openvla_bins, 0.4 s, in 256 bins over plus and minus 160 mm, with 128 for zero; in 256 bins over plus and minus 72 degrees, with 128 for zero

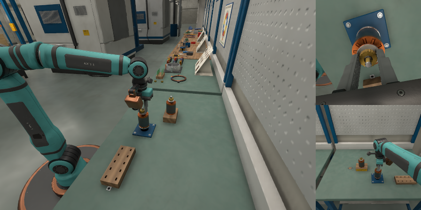R -81 24 751, 3 85 52, 96 13 -26, 28. Camera 555, -3 -85 -52

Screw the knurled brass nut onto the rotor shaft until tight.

128 128 128 129 151 142 46
